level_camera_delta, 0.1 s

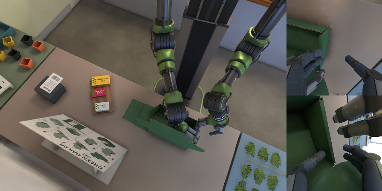R 241 984 242, 62 68 -39, 57 -74 -36, 41, tips 0 -30 145, 12 28 146, -12 29 146. L 315 969 278, -21 97 -14, 93 16 -34, 50, tips 0 34 145, 12 -33 146, -12 -33 147. Base. Camera 1936, 1 90 44, 100 -1 0

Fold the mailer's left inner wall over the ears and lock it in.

R461482529505499508527t500486500i500515500m500514500 L469498509496510490492t500496500i500503500m500504500
